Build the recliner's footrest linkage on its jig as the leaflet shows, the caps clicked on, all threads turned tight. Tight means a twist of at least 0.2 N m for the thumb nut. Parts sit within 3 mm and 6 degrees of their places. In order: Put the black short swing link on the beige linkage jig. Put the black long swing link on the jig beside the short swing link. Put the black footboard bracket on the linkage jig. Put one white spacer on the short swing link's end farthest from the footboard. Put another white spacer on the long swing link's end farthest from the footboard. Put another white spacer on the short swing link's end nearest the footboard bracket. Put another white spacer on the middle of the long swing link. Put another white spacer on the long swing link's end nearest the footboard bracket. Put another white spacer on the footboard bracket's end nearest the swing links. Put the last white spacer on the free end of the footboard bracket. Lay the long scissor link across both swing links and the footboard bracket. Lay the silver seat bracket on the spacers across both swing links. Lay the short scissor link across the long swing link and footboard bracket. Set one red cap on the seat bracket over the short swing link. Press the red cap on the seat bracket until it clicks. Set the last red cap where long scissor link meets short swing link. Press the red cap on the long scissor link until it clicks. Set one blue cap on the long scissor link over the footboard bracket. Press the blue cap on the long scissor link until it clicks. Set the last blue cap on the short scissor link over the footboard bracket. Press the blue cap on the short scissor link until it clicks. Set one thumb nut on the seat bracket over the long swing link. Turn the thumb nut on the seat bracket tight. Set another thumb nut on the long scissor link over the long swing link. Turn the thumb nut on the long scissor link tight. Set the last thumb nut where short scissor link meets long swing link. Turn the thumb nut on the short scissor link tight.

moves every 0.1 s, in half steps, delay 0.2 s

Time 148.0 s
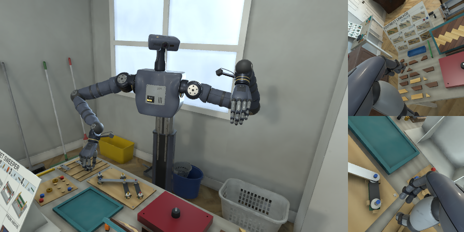C518 R384662504502600500470500405024t514527624i524566625m507566625r490540566l478539559e345577585 L564562451500600500527500596096t515512623i521394624m504394625r487393622l472396602e609567520

R396500537500520502500
R398500537500520502500
R404500533502520502500
R416504529502518500500
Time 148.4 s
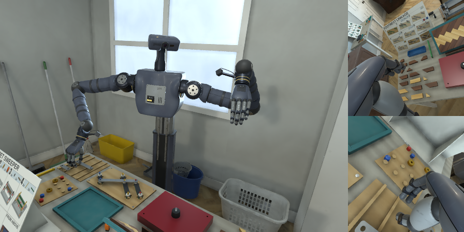C518 R363662511501600500457500410024t514527624i524566625m507566625r490540566l478539560e344566593 L564562451500600500527500596096t515512623i521394624m504394625r487393622l472396602e609567520

R440512520500512500500
R464516512500506502500
R486512506
R496504502
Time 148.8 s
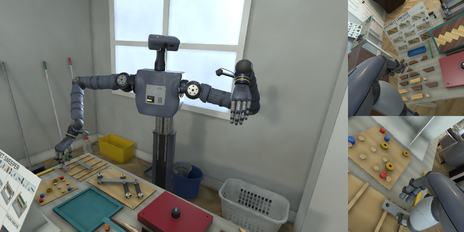C518 R347665517500600500447501415024t514527625i524566625m507566625r490540566l478539560e344562596 L564562451500600500527500596096t515512623i521394624m504394625r487393622l472396602e609567520

hold
hold
R502510500
R502520500498500500500
